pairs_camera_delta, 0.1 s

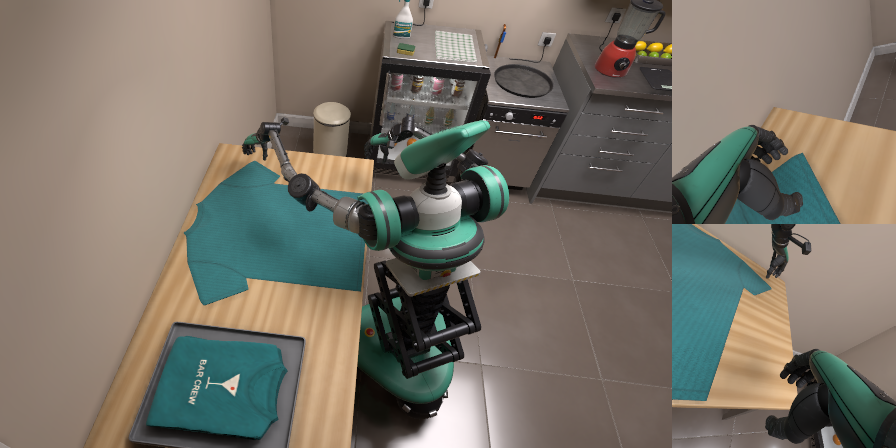R 168 -276 1898, -5 66 75, -86 -41 30, 55, tips 15 12 124, 21 83 126, 4 83 125, -12 84 122, -28 86 109. L -336 -303 1956, -4 66 75, 77 50 -40, 56, tips 15 -12 124, 21 -82 126, 4 -83 125, -12 -83 122, -28 -86 109. Base. Camera 1364, 5 -66 -75

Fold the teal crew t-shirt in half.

R: position x=-14 y=+26 z=-4 rotation rx=+0.4 ry=-6.3 rz=-7.1 grip=+2 thumb thumb_x=+0 thumb_y=-2 thumb_z=+0 index index_x=+0 index_y=+0 index_z=+0 middle middle_x=+0 middle_y=+0 middle_z=+0 ring ring_x=+0 ring_y=+0 ring_z=+0 little little_x=+0 little_y=+1 little_z=+0 | L: position x=-1 y=+6 z=+7 grip=+1 thumb thumb_x=+0 thumb_y=+1 thumb_z=+0 index index_x=+0 index_y=+0 index_z=+0 middle middle_x=+0 middle_y=+0 middle_z=+0 ring ring_x=+0 ring_y=+0 ring_z=+0 little little_x=+1 little_y=-1 little_z=+0 | base forward=+0 left=+0 turn_left=+0.0
